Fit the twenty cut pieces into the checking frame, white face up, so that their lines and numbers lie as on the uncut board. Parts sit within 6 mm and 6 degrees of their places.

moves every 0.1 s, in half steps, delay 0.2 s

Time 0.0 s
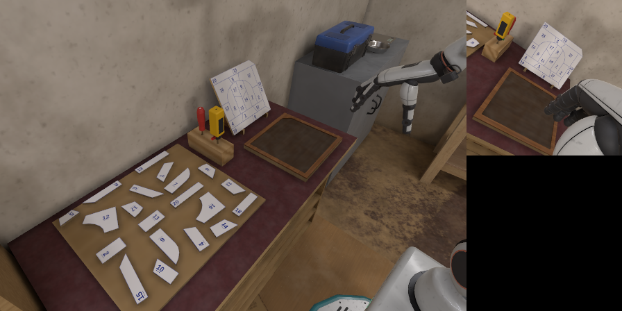C542 R616616424500600501432499574136t521485675i530648677m506649678r482650673l460647646e630541301

hold
Ri499500500m500498500
Ri497500500m500473498r500485502l500497502
Ri494500500m501437479r501441491l502469509
Ri493500499m502425446r502417458l509424494
Rm503448440r503433425l510416453
Rm502480460r502472437l506450436
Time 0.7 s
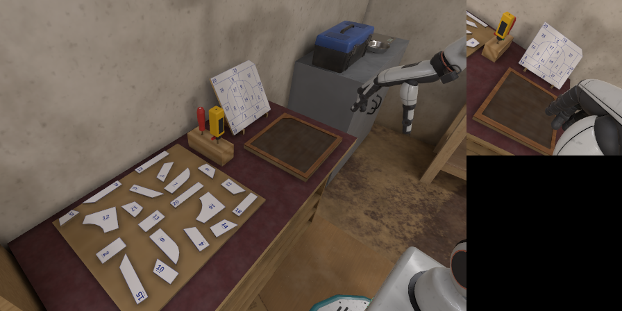C542 R616616424500600501432499574125t521485675i526648677m506613673r482623674l461636651e630541301

Rl501488453
Rm500499492r501500493l500502480
Rm500500494r500500497l501501494
R500504500l501500497
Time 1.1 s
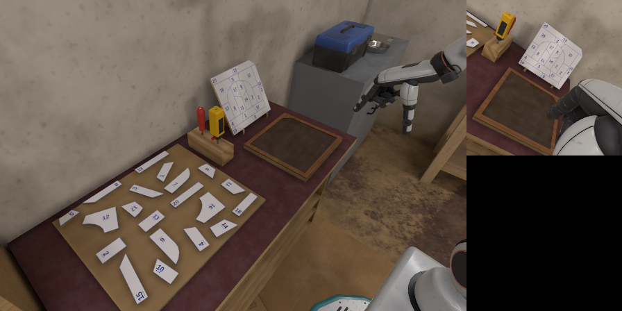C542 R616616424500600501433499574097t521484675i522643678m509562612r485557597l469554592e630541301

R500516500m500500498l501501498e500516500
R500534500e500534500
R500548500e500544500
R500552500e500542502
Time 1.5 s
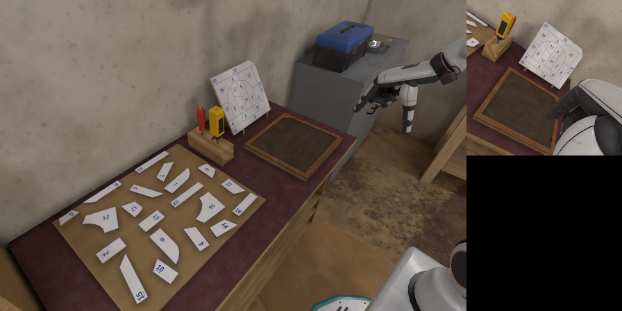C542 R616618424500600501432499574097t521484675i522643678m509562606r486557594l470555585e630542301

R500546500e500540500
R500542502e500540500
R500538502e500542500
R500540500e500542500
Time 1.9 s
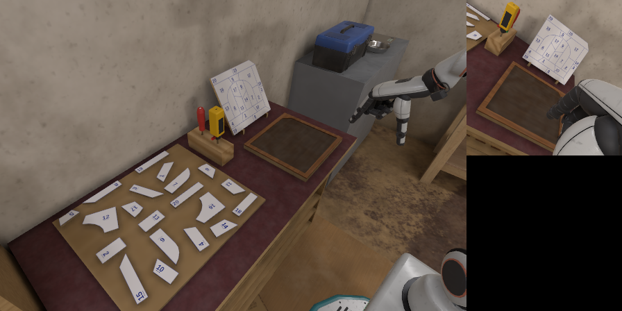C542 R616629424500600501432499574097t521484675i522643678m509562605r486557594l470556584e630551302

R500542500e500542498
R500536500e500542498
R500520500e500536498
hold
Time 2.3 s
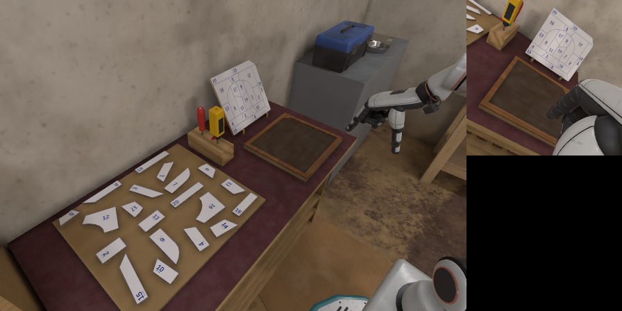C542 R616638424500600501432499574097t521484675i522643678m509562605r486557594l470556584e630560302

R500500500
hold
hold
hold
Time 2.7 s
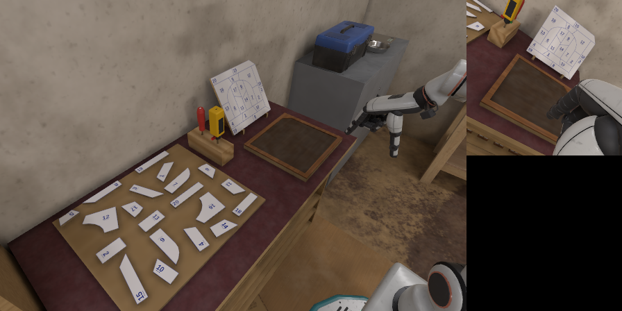C542 R616640424500600501432499574097t521484675i522643678m509562605r486557594l470556584e630565301

R482504493500496500500t500505501i500497500
R463508483500492500500t500510501i500491500
R442510474500484500500t500514501i500492499
R430512467500478500500t500513500i500494498
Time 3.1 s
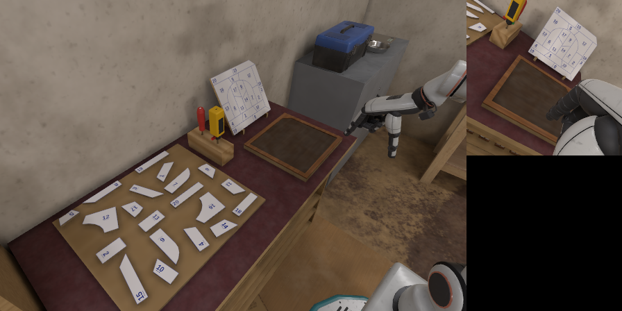C542 R613641423500600501431499572091t521488676i522638679m509562605r486557594l470556584e630565301

R426514467500474500500t500512500i500492499
R424514466500474502500t500512500i500488500
R424514466498474502500t500512500i500486500
R424514464498474502500t500511500i500487497
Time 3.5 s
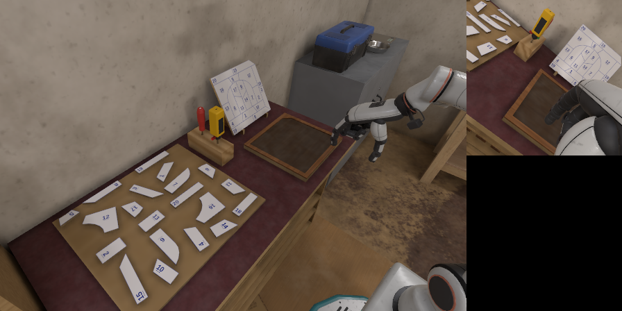C542 R599643416501600501420500560068t522505677i522627678m509562605r486557594l470556584e631565298

R424516464498474502500t500510498i500487489
R426516465500474502500t500509494i501488482
R426516467500474502500t500510486i502489483
R426516467498476504500t501508484i502491491
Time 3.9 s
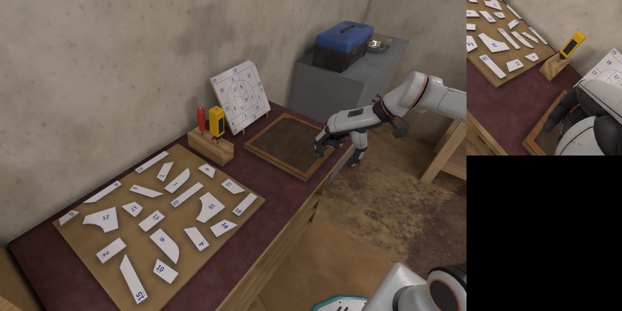C542 R582647409501600501410501543043t522520675i522607669m509562605r486557594l470556584e632565298

R426518469498476504500t500503492i501497497
R424516468498474502500t501505492i500498500
R424514468500474502500
R424516466500474502500i500499500
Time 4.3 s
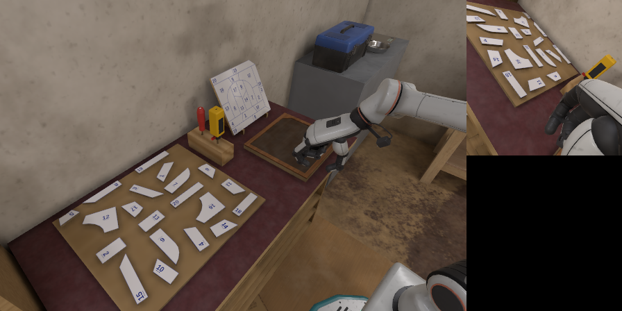C542 R566650401501600500403501526029t522529660i524598656m509562605r486557594l470556584e633565302

R426516467500476504500t501502499
R424514468498474504500t501503500
R424514468498474502500
R424516468500474502500t500502500
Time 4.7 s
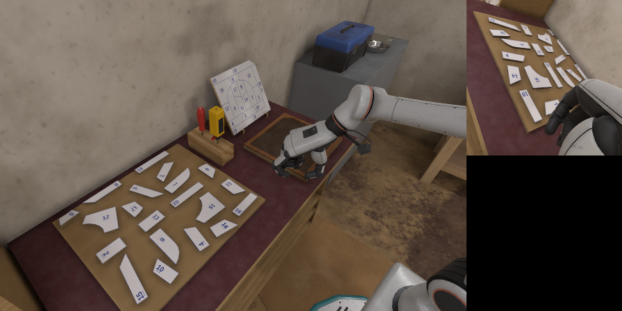C542 R549654393501600501400501507024t524534655i524597657m509562605r486557594l470556584e631565308

R426514469500476504500
R426514469500476504500
R424514468498474502500
R426514469498474502500
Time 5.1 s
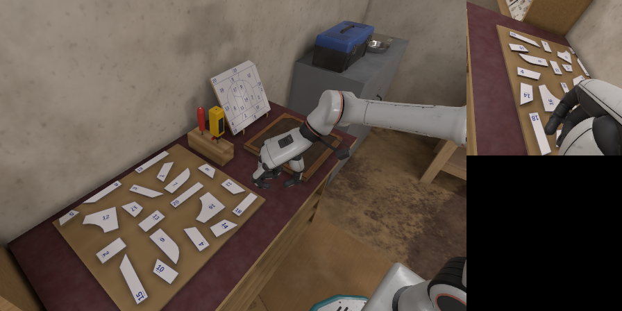C542 R533657386501600501401501487021t524536655i524597657m509562605r486557594l470556584e625565315

R424516468498476502500
R424516468500476504500
R426516469500474504500
R426516469500474502500
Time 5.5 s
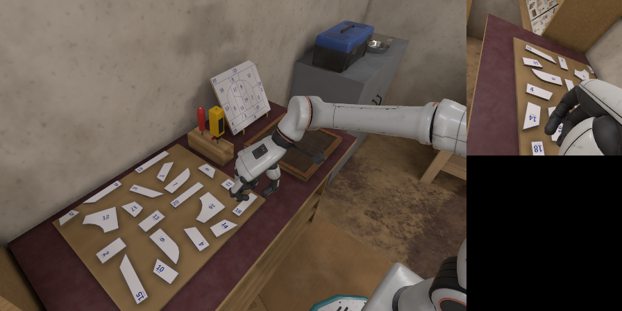C542 R516660379502600500405502468021t524536655i524597657m509562605r486557594l470556584e616567323

R426516469500476502500
R426516469498476502500
R426516469498474502500
R428518469500476502500
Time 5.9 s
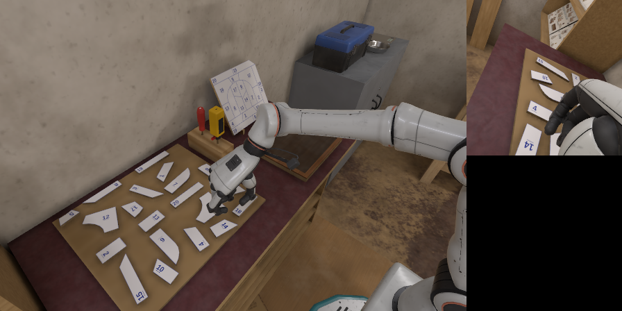C542 R500664371502600501413502450021t524536655i524597657m509562605r486557594l470556584e605571329

R428520469500486504500
R430520469500494504500
R444520476
R461518483500500502500
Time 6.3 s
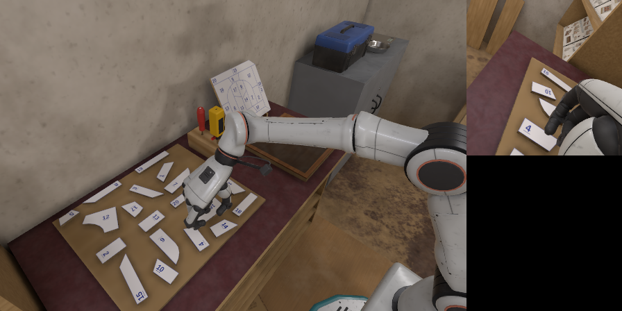C542 R484668364502600501421502439021t524536655i524597657m509562605r486557594l470556584e591578334

R480510493
hold
hold
hold
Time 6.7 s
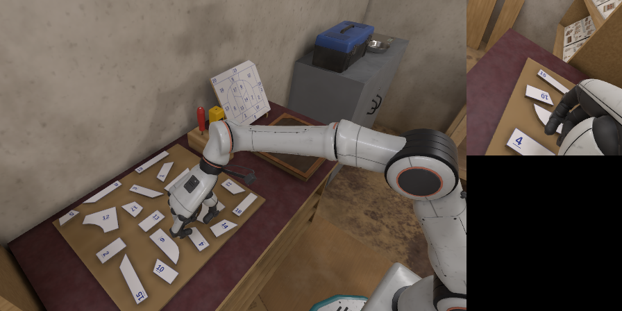C542 R476672361502600501422502438021t524536655i524597657m509562605r486557594l470556584e585582335

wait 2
R504498500
hold
R504498502
hold
R504498500
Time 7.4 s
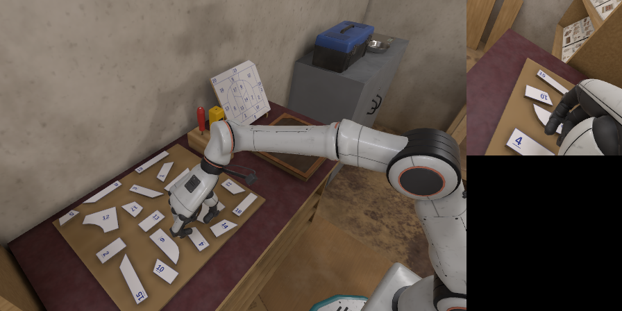C542 R476671361501600501421501438021t524536655i524597657m509562605r486557594l470556584e585582335

hold
R498502496
R489512489
R487522489
R494528496
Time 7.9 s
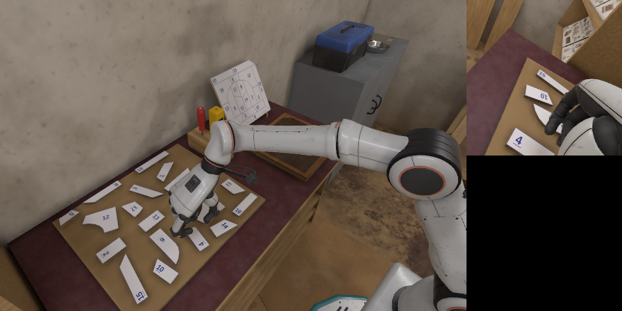C542 R476672361501600501421501438021t524536655i524597657m509562605r486557594l470556584e585582335

R502524500
R504512500500500502500
hold
hold
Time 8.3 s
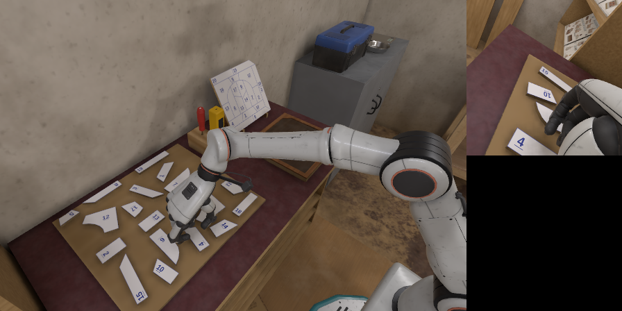C542 R474677359501600501421501438021t524536655i524597657m509562605r486557594l470556584e583584335

hold
R502506498
R500512498
R502516498
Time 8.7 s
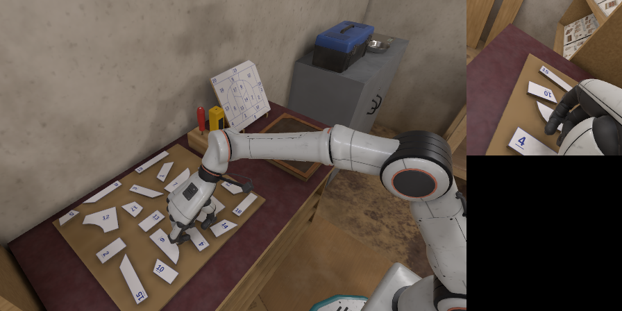C542 R474678359501600501421501438021t524536655i524597657m509562605r486557594l470556584e583583335

R502516500
R502514500
R502510500
R502504498
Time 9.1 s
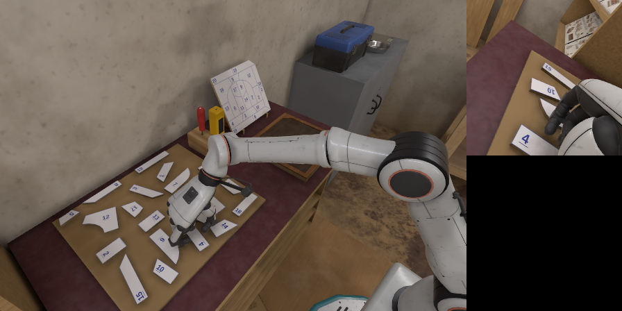C542 R474681359501600501421501438021t524536655i524597657m509562605r486557594l470556584e582584336

hold
hold
Rt500502500i500497500
Rt501508500i501492500
R502500500t500505500i500496500
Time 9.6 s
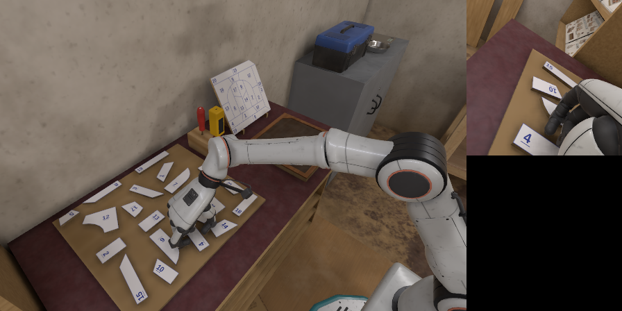C542 R474683359501600501421501438021t524536655i524597657m509562605r486557594l470556584e582585336

Rt500503499i500497499m500500499r500500499l500500499
Rt499497499m500501500r501500500l500499500
Rt500501498i501494498m500500498r500501498l500500499
Rt501507497i502490496m500500495r500500496l501500496
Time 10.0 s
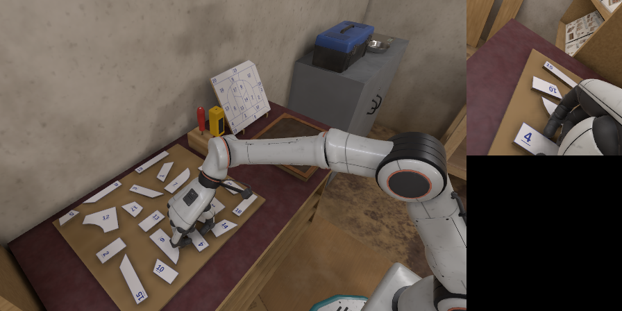C542 R474683359501600501421501438013t524542655i524592657m509562605r486557593l470556584e581585336

Rt501511496i502488495r500500496
Rm500500495r500500496l501501496
R504498500t501512496i502488496m500500496r500500496l501501496
Rm500500496r500501496
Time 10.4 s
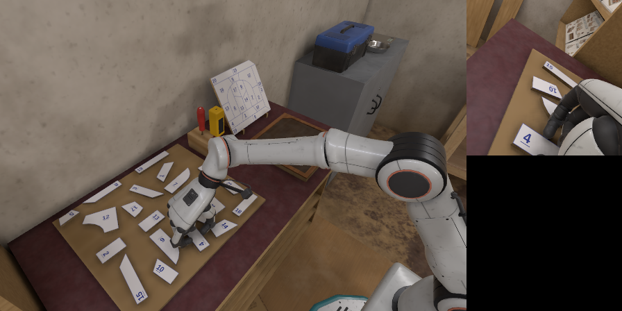C542 R474683359501600501421501438014t524540654i525589656m509562600r486557589l470556581e581585336

Ri502488495m500500496r500501496l500501497
Rm500500496r500501496l500501497
R502496500m500500496r499501496l500501497
R504480502m500501496r499501497l500501497
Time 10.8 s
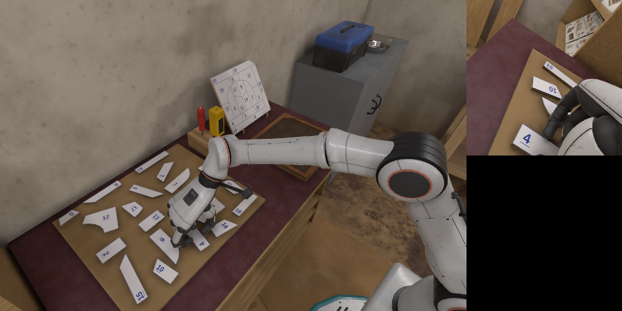C542 R474683359501600501421501438014t524540655i525589657m509562595r486557585l470557577e582585336

R509462509
R526442524500508502500m500502498r500502499l500501499
R545436541500518500500
R562444557500526500500
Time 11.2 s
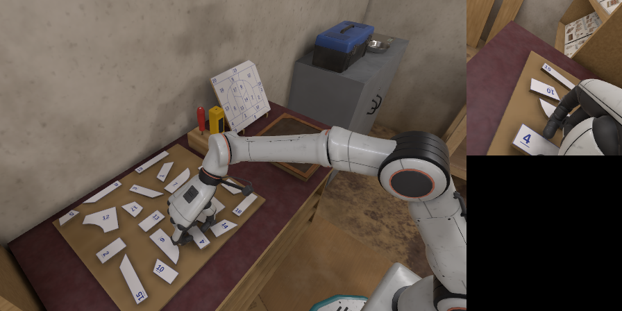C542 R474679360501600501421501438014t524540655i525589657m509563590r486558580l469559573e583584336

R571460565500532500500r499502499
R575474570500534498500
R577484570498532498500
R577492572500532498500
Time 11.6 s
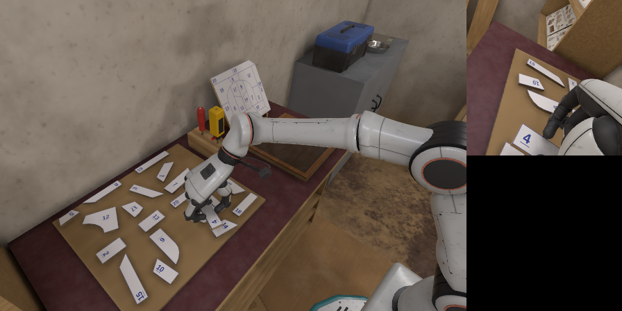C542 R486668371500600501411500454015t524540655i525589657m509564589r486560580l469559572e595576334

R577496572500534498500
R579498572500534498500
R579502572500534498500
R577504572502532498500
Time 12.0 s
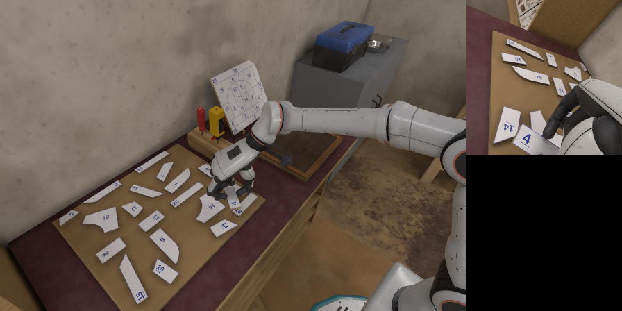C542 R502665387500600499403500477015t524540655i525589657m509564589r485561579l469559572e605572332

R577504572502532498500
R579502570500534498500
R581500568500534498500
R583500566502534498500
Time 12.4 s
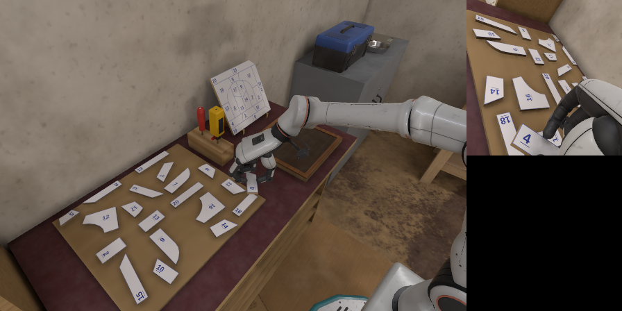C542 R519666403500600499400500502015t524540655i525589657m509564589r485561579l469559572e613569331

R586504564502534498500
R584508562500534498500
R582510564500532496500
R582510564500532496500
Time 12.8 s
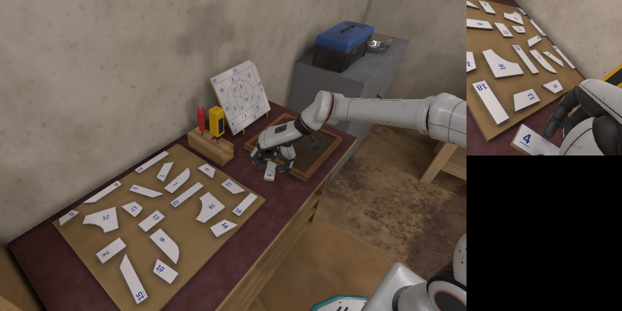C542 R537667417499600498404500528015t524540655i525589657m509564589r485561579l469559572e619568330

R584512564502534498500
R582518564502534498500
R576520562502530498500
R557522546502522498500
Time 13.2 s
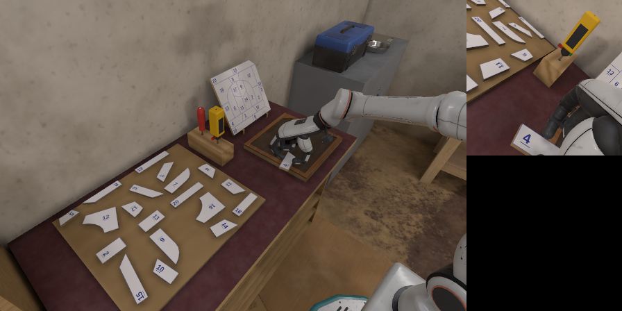C542 R554669431499600498414500551015t524540655i525589657m509564589r485561579l469559572e622568331

R534522529502512498500
R515514513
hold
hold
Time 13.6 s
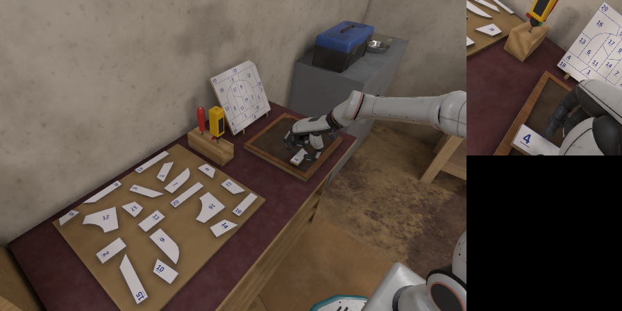C542 R567673441498600498424500565015t524540655i525589657m509564589r485561579l469559572e623569334

hold
hold
hold
R500500498
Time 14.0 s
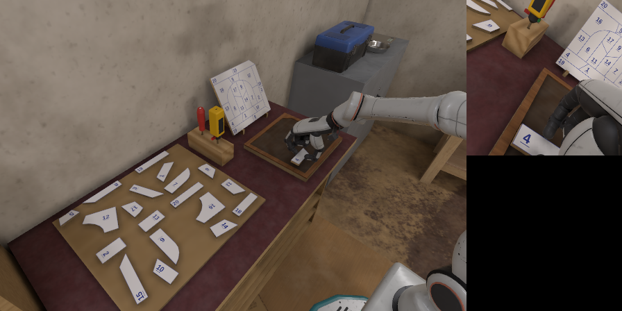C542 R567674442499600499424500565015t524540655i525589657m509564589r485561579l469559572e623569335

R498500498
hold
hold
R502500500
hold
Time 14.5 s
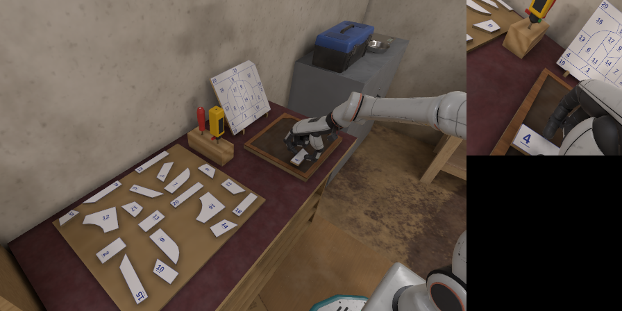C542 R567674442499600499424500565015t524540655i525589657m509564589r485561579l469559572e623569334

R504506502
R506510504
R506514504498502498500
R504512504
R502508502
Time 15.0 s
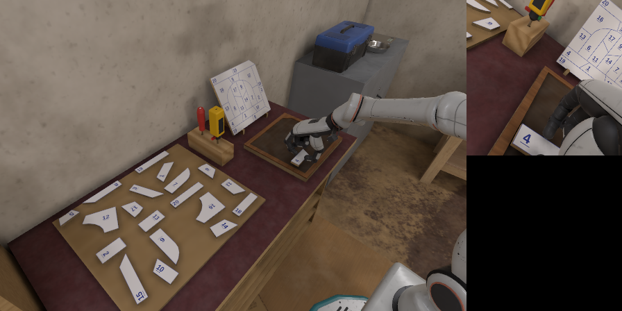C542 R568676443500600498424501565015t524540655i525589657m509564589r485561579l469559572e623569335

R502506500502500500500
R502506498
R500506498
R500508498
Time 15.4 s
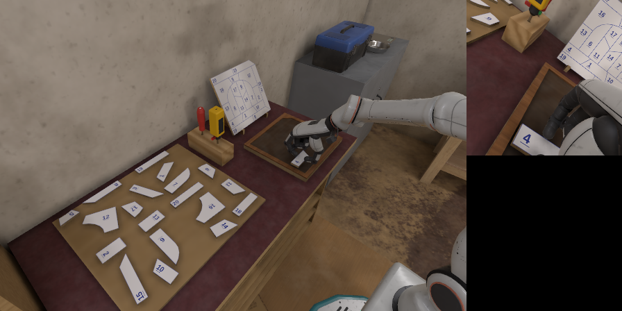C542 R568678443500600498424501565015t524540655i525589657m509564589r485561579l469559572e622570337

R500510498
R500508500
R500504500t501510496i502491496
Rt500503499i500497499
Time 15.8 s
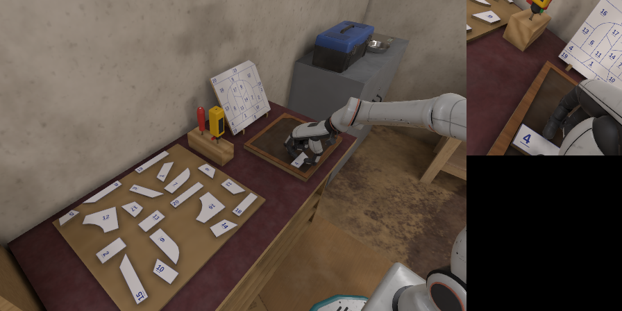C542 R568680443500600498424501565015t524540655i525589657m509564589r485561579l469559572e622570337

Rt500499500i500501500
Rt500498500
Rt500497500i500503500
Rt500498500i499504500m500499505r500498503l501498503
Rt500501500m500498510r500499505l501497504
Rm500497511r501496506l501498508
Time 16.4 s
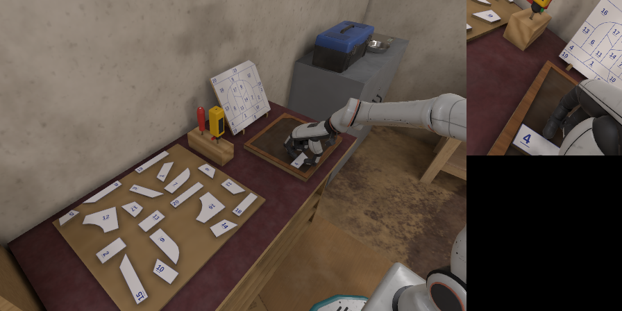C542 R568680443500600498424501565017t524538655i525590657m509564589r485561579l469559572e622570337

Rm500500508r500498508l501499506
Rm500500506r500500505l501499505
Rr500500506l501499503
Rm500500503r500500503l500500503
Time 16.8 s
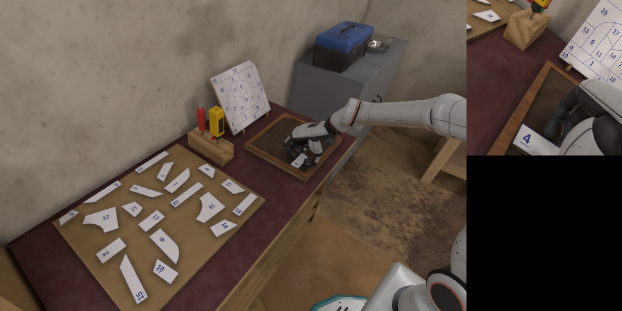C542 R568680443500600498424501565017t524539655i524594657m509561601r486557587l469556580e622570337

Rr500500503l500500502
R500496498
R494482494r500500501
R483466487
